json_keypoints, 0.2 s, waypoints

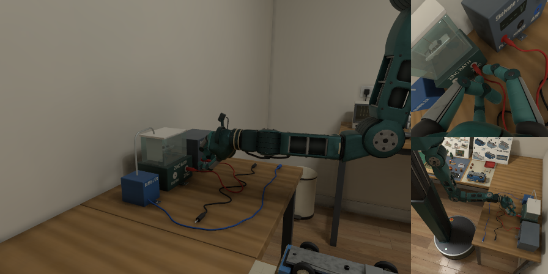R 597 -76 82, 69 -43 -59, -70 -20 -68, 25, tips 0 30 106, 14 8 152, -14 8 152. Base. Camera 373 749 354, 24 -94 -23, -97 -25 -1
{"arm": {"points": [514.3, -24.8, 152.5, 612.8, -71.4, 97.4, 581.3, -80.4, 67.0], "thumb": [0.0, 29.9, 106.1], "index": [14.0, 8.1, 151.9], "middle": [-13.8, 8.0, 152.5]}, "base": [0.0, 0.0, 0.000]}

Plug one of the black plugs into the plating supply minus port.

{"arm": {"points": [485.0, -17.6, 162.9, 589.5, -68.5, 125.7, 560.1, -91.2, 101.0], "thumb": [0.0, 29.3, 105.7], "index": [13.5, 8.6, 151.9], "middle": [-13.6, 8.0, 152.5]}}
